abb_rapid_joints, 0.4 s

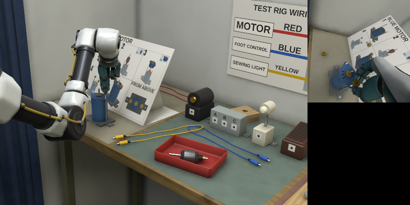R joints 49 17 85 23 -95 -10, 625 -325 999, 0 0 -100, 98 19 0, 11, tips 16 33 124, 24 60 125, 6 59 125, -10 43 56, -22 42 51. Torso joints 329. Base. Camera -664 -590 1477, 92 7 -38, 8 -100 2
MoveAbsJ [49.5,17.0,84.6,23.4,-95.1,-10.1], vmax, fine, tool0;
g_MoveTo 11.3;
Set_thumb [15.6,33.0,124.3];
Set_index [23.8,59.7,125.1];
Set_middle [6.1,58.9,125.2];
Set_ring [-9.9,42.9,55.9];
Set_little [-21.8,41.7,50.6];
Set_torso [329.1];
Set_base [0.0,0.0,0.0];

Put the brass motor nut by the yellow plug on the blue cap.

MoveAbsJ [47.8,17.2,84.8,23.7,-93.6,-10.3], vmax, fine, tool0;
g_MoveTo 0.0;
Set_thumb [17.1,49.8,118.2];
Set_index [22.1,51.6,122.4];
Set_middle [5.5,50.0,121.6];
Set_ring [-10.2,42.3,56.1];
Set_little [-21.1,40.9,51.3];
Set_base [0.1,-0.2,0.0];
